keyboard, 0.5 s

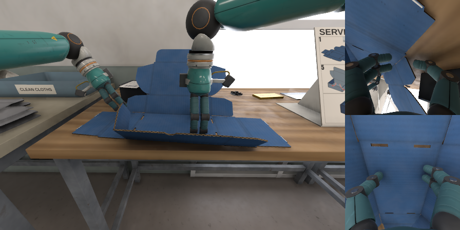R 63 180 324, 0 100 -1, -3 -1 -100, 86, tips 0 -52 145, 12 52 146, -12 51 146. L -171 179 427, 57 82 -5, -28 25 93, 40, tips 0 29 130, 12 -28 131, -12 -28 130. Base. Head -1 26. Camera 198, 0 44 90, 100 0 0

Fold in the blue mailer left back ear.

R> z4 L> d52 r25 s33 k10 q30 j5
